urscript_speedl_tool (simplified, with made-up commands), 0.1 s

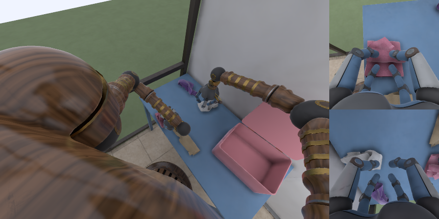R 308 755 532, 0 100 0, -93 0 38, 44, tips 0 -32 179, 32 0 179, 0 31 179, -32 0 178. L 19 836 443, -32 70 64, 42 -50 76, 48, tips 0 34 179, 34 0 178, 0 -34 179, -34 0 179. Base. Head 35 58. Camera 1684, 0 85 53, 100 0 0

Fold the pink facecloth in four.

right: speedl(in_tool([0.000, 0.000, 0.000, 0.00, 0.00, 0.00]), a=5)
right: rq_move(198)
right: set_thumb([0.000, 0.000, 0.000])
right: set_index([0.000, 0.000, 0.000])
right: set_middle([0.000, 0.000, 0.000])
right: set_ring([0.000, 0.000, 0.000])
left: speedl(in_tool([-0.011, -0.004, -0.062, 0.13, -0.17, -0.02]), a=5)
left: rq_move(192)
left: set_thumb([0.000, 0.000, 0.000])
left: set_index([0.000, 0.000, 0.000])
left: set_middle([0.000, 0.000, 0.000])
left: set_ring([0.000, 0.000, 0.000])
set_base([0.000, 0.000, 0.00])
set_head([0.00, 0.00])
